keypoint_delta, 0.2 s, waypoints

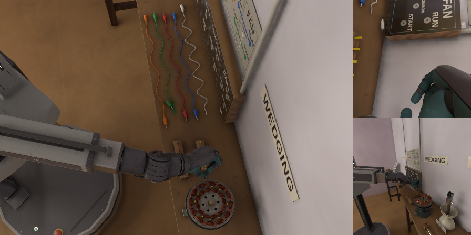R 118 1173 255, 59 71 -38, 58 -5 81, 0, tips 23 33 107, 19 59 104, 7 36 87, -9 31 79, -18 32 70. Base. Camera 1342, 0 94 35, 100 0 0

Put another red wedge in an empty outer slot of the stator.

R482500535477499474488499476t496503497i500500500m500500500r500500499l500500501 B500500500
